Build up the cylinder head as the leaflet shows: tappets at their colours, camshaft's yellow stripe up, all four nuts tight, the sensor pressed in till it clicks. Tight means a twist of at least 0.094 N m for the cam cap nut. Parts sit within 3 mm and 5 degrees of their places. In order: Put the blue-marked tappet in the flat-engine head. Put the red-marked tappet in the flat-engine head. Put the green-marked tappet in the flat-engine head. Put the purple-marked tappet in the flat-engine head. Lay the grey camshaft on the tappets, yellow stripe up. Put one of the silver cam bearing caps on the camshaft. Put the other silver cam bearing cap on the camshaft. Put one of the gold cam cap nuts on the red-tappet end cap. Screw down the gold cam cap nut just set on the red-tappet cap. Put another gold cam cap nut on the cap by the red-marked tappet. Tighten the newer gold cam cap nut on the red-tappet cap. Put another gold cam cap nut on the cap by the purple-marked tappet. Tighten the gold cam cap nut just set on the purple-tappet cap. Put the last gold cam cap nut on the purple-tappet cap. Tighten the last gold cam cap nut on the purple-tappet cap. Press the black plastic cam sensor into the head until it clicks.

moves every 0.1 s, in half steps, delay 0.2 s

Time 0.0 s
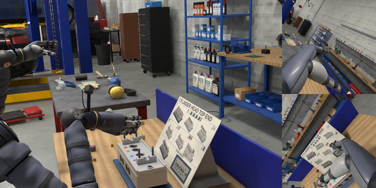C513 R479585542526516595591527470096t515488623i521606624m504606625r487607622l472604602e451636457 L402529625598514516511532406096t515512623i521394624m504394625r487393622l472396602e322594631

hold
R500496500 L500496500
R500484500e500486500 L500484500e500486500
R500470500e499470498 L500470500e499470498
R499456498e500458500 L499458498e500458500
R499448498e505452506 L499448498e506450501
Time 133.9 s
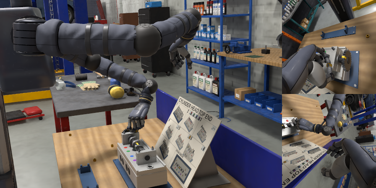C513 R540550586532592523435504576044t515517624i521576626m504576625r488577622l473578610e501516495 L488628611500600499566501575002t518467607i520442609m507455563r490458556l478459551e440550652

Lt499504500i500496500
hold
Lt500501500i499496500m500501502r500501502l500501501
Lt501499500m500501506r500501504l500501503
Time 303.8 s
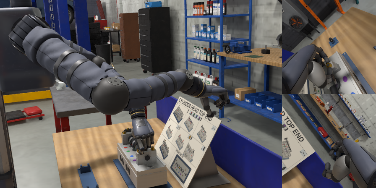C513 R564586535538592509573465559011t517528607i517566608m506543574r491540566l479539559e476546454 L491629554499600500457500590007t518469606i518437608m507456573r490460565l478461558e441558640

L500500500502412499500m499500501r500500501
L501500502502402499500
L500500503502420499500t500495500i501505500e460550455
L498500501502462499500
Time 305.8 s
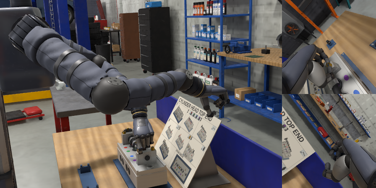C513 R564586535538592509573465559011t517528607i517566608m506543574r491540566l479539559e477546454 L492628554500600500501500600001t518465606i518442608m507456565r490459558l478459553e448553635

L497500500500554500500m500499499r500499499l500499499
L497500500500554500500
L497500500500554500500
L497500500500554500500
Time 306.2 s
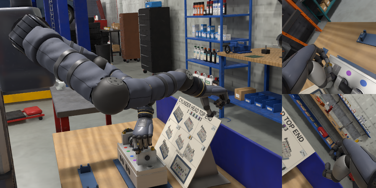C513 R564586535538592509573465559011t517528607i517566608m506543574r491540566l479539559e477546454 L492628553500600500534500594001t519466606i518442609m506456563r490458557l478458551e451553625

L497500500500552500500
L496500501502552499500
L496502501502552499500t499484491i503516489r500499500
L496502501502538499500t499494497i501506497
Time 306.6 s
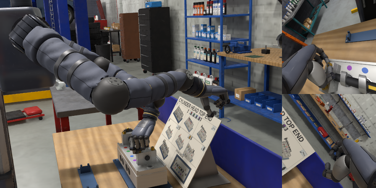C513 R564586535538592509573465559011t517528607i517566608m506543574r491540566l479539559e477546454 L491628553500600499570501571002t520466607i518442609m506455563r490458556l478458551e454552612

L497502502502522499500t499501500i500499500r500501500
Lt499502500i499498500r500501500
Lt499503501i499496500
Lt499504501i499495500
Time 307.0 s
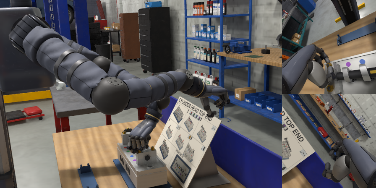C513 R564586535538592509573465559011t517528607i517566608m506543574r491540566l479539559e477546454 L491628553500600500583500556004t520467607i518441609m506455563r490458556l478458551e455550605

L502500499t498506501i499492500m500501505r500500503l501502502
Lm500502507r500501504l500501503
Lt498505500i500498499m500501509r500501508l500501504
Rt501500501i500501502 Lt498503498l500501503
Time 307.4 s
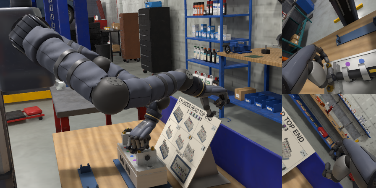C513 R564586535538592509573465559011t517528607i517566608m506543574r491540566l479539559e477546454 L491628553500600500583500556011t519472607i517435609m506456565r490458558l478459552e455550605

Rt501494508i498509510 Lt498501498m500499504l501503504
Rt501481517i497524517 Lt500497499i500501500r500500502l501501504
Rt501470516i498532513 Lm500500502l501501503
Rt499468508i500526505
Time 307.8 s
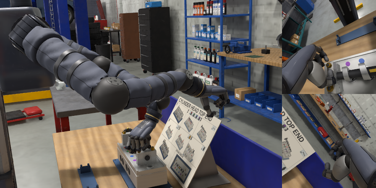C513 R564586535538592509573465559017t518525612i516571615m506543574r491540566l479539559e477546454 L491628553500600500583500556015t517475606i517434608m506456573r490459565l479461557e455550605

Rt498478501 Ll500500501
Rt497489499i501507499
Rt497496499
Rt499499499
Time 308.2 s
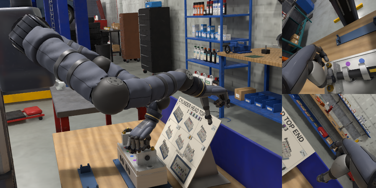C513 R564586535538592509573465559067t517490624i515602625m506543574r491540566l479539559e477546454 L491628553500600500583500556011t517472606i517434608m506457574r491460565l479461559e455550605

hold
R492500496501504502500t500509501i500492501 L500490500e506490508
R476498489500508503500t500517501i500489501 L500474500498496501500e509484524
R457504478499512506500t499517501i499488501 L505456503497488500500
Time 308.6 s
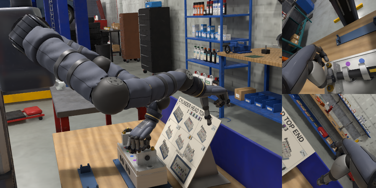C513 R563586534537592509573465558068t516490623i516603624m506543574r491540566l479539559e476546454 L491628553500600500583500556011t517472606i517434608m506457574r491460565l479461560e455549606

R439514471502518509500t500513500i500487500 L511440507493480498500
R427526466503524510500t500514500i500487500 L519434511490472497500
R421534461503528510500t500509500i500488500 L530436512489468499500
R419538459503532513500t500507500i500489500 L537444514488466497500
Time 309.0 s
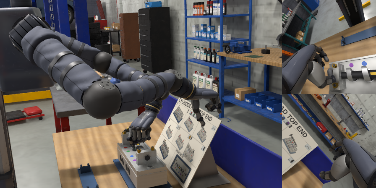C513 R551589528533594505582469548040t515510624i515586625m506543574r491540566l479539559e469548448 L493616554502600496574501567011t517472606i517434608m506457574r491460565l479461560e457546618

R423542461504532515500t500503500i500495500 L540450515489466496500
R430542463507532515500i500495500e466506479 L542458515489466496500e495484545
R434542465507534515500t500502500e468506482 L542462515489466493500
R437544468507534512500i500497500e469508486 L541468516489464493500
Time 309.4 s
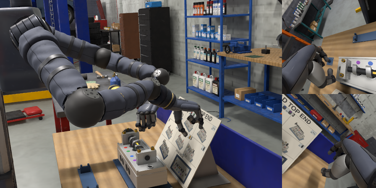C513 R533598518523597502595477523028t515517624i515576625m506543574r491540566l479539559e460550441 L503604557507599488552506585011t517472606i517434608m506457574r491460565l479461560e456543628

R438544470507534512500t501514498i501486498m500500498r500501498l500500499 L540470515489464493500
R441546470507534512500t500504500i500496500m500500501r499500500l501500500 L541472516491466492500
R442548469509532511500t500499500i500503500m500500501 L542472515493466491500
R442554469511532511500r500500501l500500501 L545474515493466491500
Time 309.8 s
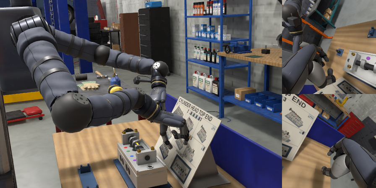C513 R521607513516599503599484500015t516525623i516567624m506543573r490540565l479539559e453552439 L511598560515598485532510594011t517472606i517434608m506457574r491460565l479461560e454541636

R442560469511534511500 L547474514493466491500
R442568469512534509500 L549474517493466491500
R442576469511532507500 L553472519494466489500
R451580473511528507500e464522503 L558474518494466489500e501484512
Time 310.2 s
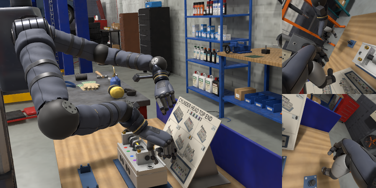C513 R509620506510599509596492475025t515519624i515575625m506543574r490540566l478539560e445555437 L522593563525595485508514599011t517472606i517434608m506457574r491460565l479461560e452540641

R462582481509526505500e472526509 L559476517497468490500
R476574486508522504500e477530516 L555480518498474491500
R487558493505516503500 L544484514497480492500
R495536497504508502500 L527488509498486494500
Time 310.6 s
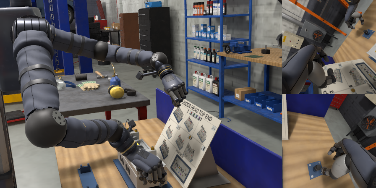C513 R500637502508599514590499456025t515519624i515575625m506543574r490540566l478539560e438561439 L534587567535593489486516598011t517472606i517434608m506457574r491460565l479461560e453537642

R497516500 L511494504
hold
hold
hold
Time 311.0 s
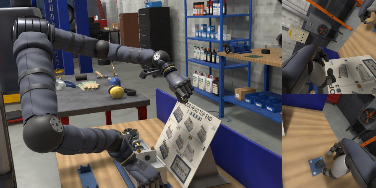C513 R500641501508598516588500453025t515519624i515575625m506543574r490540566l478539560e436563440 L538586569538592491481518597011t517472606i517434608m506457574r491460565l479461560e453536642

R501510502
R502524503
R502534506
R502540506t500504500i500497500
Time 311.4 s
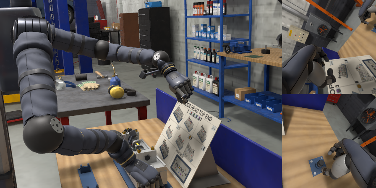C513 R500645502508598516588500453025t515519624i515575625m506543574r490540566l478539560e436564441 L538586569538592491481518597011t517472606i517434608m506457574r491460565l479461560e453536642

R502538506t500505500i500496500
R501530504
R501516502t500504500i500496500
Rt500503500i500496500
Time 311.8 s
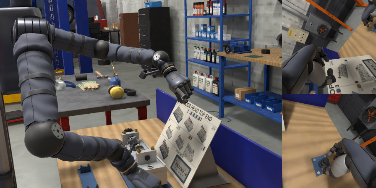C513 R500652503508598516588500453019t515523624i516572625m506543574r490540566l478539560e435569445 L538586569538592491481518597011t517472606i517434608m506457574r491460565l479461560e453536642

Rt500503500 L500500500
Rt500503500i500496500
Rt500503500i500496500
Rt500503500
Rt500503500i500496500
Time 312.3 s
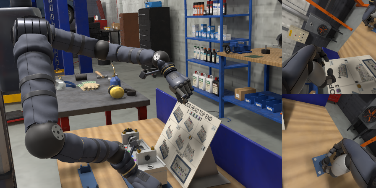C513 R501652503508598516588500453013t515527624i516567625m506543574r490540566l478539560e435569446 L538586569538592491481518597011t517472606i517434608m506457574r491460565l479461560e453536642

Rt500503500i500496500
Rt500503500i500496500
Rt500503499i500496499
Rt501517495i502484494m500500498r500500498l501500498
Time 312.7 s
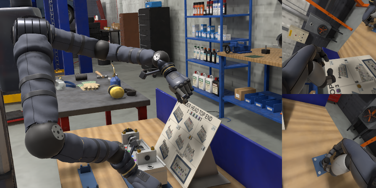C513 R501652503508598516588500453008t515530624i516563626m506543574r490540566l478539560e435569446 L538586569538592491481518597011t517472606i517434608m506457574r491460565l479461560e453536642

Rt503529488i505473487m500500497r500500497
Rt504533485i506469484m500500497l501500497
R498498501t504533485m500500497r500500497l501500497
R498484501i506470485m500500497r500500497
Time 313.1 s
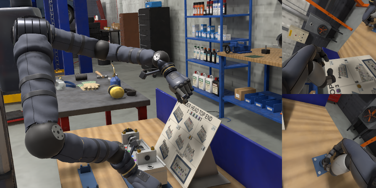C513 R501652503508598516588500453005t516532624i516561624m506544571r490540563l479539557e435569446 L538586569538592491481518597011t517472606i517434608m506457574r491460565l479461560e453536642

R500468500m500500497l500500498
R501458502m500500497r500500497l500500498e510482484
R499452508e513482487
R499442528m500500497r500501497l500501498
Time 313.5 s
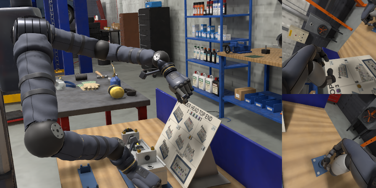C513 R500647503508598516588500453005t516532624i516561625m506544568r491540560l479539555e436567444 L538586569538592491481518597011t517472606i517434608m506457574r491460565l479461560e453536642

R501436553
R501440576500502500500m500500497l500501498
R501448588m500500497r499501498
R501456598e526546569
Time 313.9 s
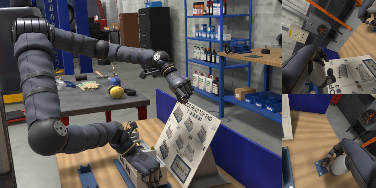C513 R500634513508598516588500453005t516532624i516561625m506544565r491541558l479540553e438569447 L538586569538592491481518597011t517472606i517434608m506457574r491460565l479461560e453536642

R501464601e529546579
R501474598m500501499r500502499l500501499e526542584
R499484590e520536581
R500494571
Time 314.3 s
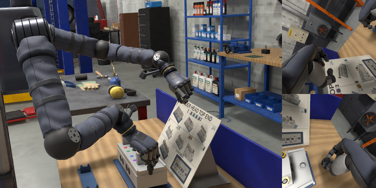C513 R501626536508598515588500453005t516532624i516561625m506544563r490542556l478541551e443578463 L538586569538592491481518597011t517472606i517434608m506457574r491460565l479461560e453536642

R500504551
R500506526
hold
hold
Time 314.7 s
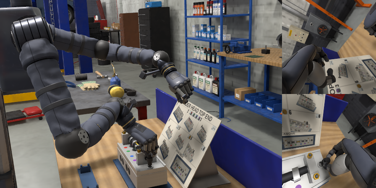C513 R500626545508598515588500453005t516532624i516561625m507545562r490543556l478541551e445583474 L538586569538592491481518597011t517472606i517434608m506457574r491460565l479461560e453536642

hold
R498500501
hold
hold
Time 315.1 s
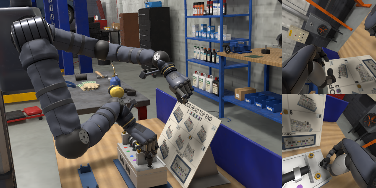C513 R500626545508598515588500453005t516532624i516561625m507545562r490543556l478541551e445583474 L538586569538592491481518597011t517472606i517434608m506457574r491460565l479461560e453536642

R501502502
R501508504
R500516503
R500522500
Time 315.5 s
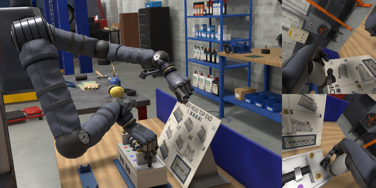C513 R500627546508598515588500453005t516532624i516561625m507545562r490543556l478541551e445583475 L538586569538592491481518597011t517472606i517434608m506457574r491460565l479461560e453536642

R500524500
R500522500
R500520500
R498516501
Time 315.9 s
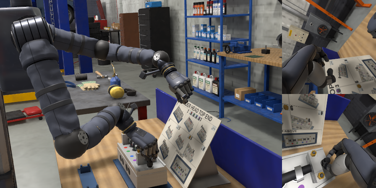C513 R501632546508598515588500453005t516532624i516561625m507545562r490543556l478541551e444583475 L538586569538592491481518597011t517472606i517434608m506457574r491460565l479461560e453536642

R497520500501500502500
R500526500
R500528500
R498530501
